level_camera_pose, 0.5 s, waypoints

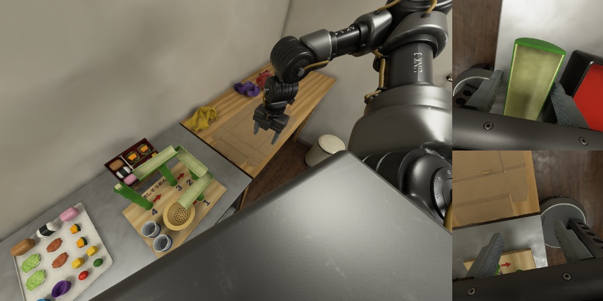R 154 459 390, 0 100 0, 77 0 -63, 70. L -577 669 -405, 0 100 0, -75 0 67, 67. Base. Camera 711, 0 82 57, 100 0 0
R538615347500600500577500437070 L356667149500600500425500567067 B500500500

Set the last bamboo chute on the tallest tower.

L356667149500600500425500566040
